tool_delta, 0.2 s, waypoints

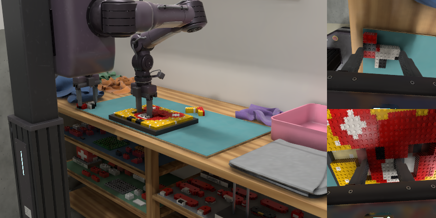R -86 501 1681, 0 100 0, 67 0 -75, 52. L -347 500 1879, 0 100 0, 73 0 68, 70. Base. Camera 538, -1 28 96, 100 2 0

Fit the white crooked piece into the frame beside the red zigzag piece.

R500500498 L501500499500500500490 B500500500
